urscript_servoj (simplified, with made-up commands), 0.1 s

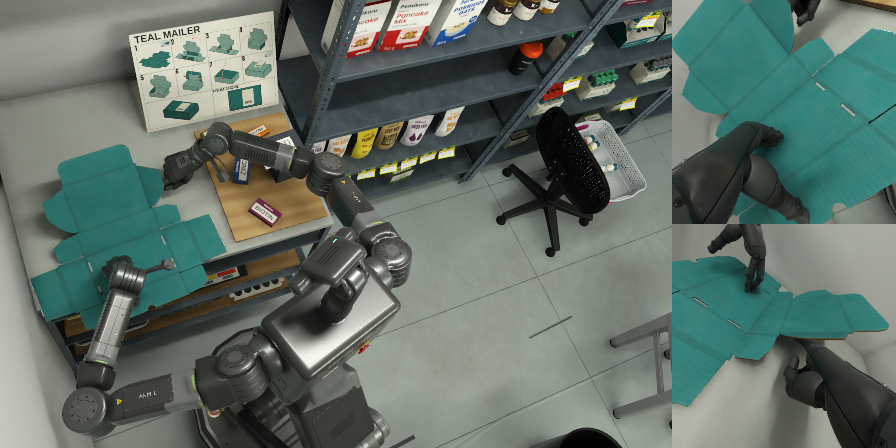R joints 73 16 -72 58 94 -58 -41, 589 -2 895, 2 5 -100, 28 96 5, 0, tips 26 84 87, 27 143 97, 5 40 64, -10 38 58, -21 37 54. L joints 54 64 -61 118 58 -72 38, 420 262 888, -20 6 -98, -95 23 20, 96, tips 15 13 123, 21 -106 124, 3 -101 125, -13 -107 122, -28 -104 102. Torso joints 305. Base. Camera -145 512 2620, 20 -42 -88, -62 -75 22
right: servoj([1.2794, 0.2736, -1.2638, 1.0096, 1.6330, -1.0201, -0.7222])
right: rq_move(255)
right: set_thumb([0.026, 0.084, 0.087])
right: set_index([0.027, 0.143, 0.097])
right: set_middle([0.005, 0.040, 0.064])
right: set_ring([-0.010, 0.038, 0.058])
right: set_little([-0.021, 0.037, 0.054])
left: servoj([0.9432, 1.1100, -1.0646, 2.0599, 1.0087, -1.2653, 0.6644])
left: rq_move(0)
left: set_thumb([0.015, 0.013, 0.123])
left: set_index([0.021, -0.106, 0.124])
left: set_middle([0.003, -0.101, 0.125])
left: set_ring([-0.013, -0.107, 0.122])
left: set_little([-0.028, -0.104, 0.102])
set_torso([0.305])
set_base([0.000, 0.000, 0.0000])

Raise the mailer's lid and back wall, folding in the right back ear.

right: servoj([1.2858, 0.2816, -1.2627, 1.0352, 1.6308, -1.0247, -0.7024])
right: set_thumb([0.027, 0.083, 0.088])
right: set_index([0.030, 0.146, 0.093])
right: set_ring([-0.010, 0.037, 0.058])
right: set_little([-0.020, 0.037, 0.054])
left: servoj([0.9972, 1.0250, -1.0833, 1.9466, 1.1067, -1.3918, 0.6039])
left: set_index([0.021, -0.105, 0.124])
left: set_middle([0.004, -0.108, 0.127])
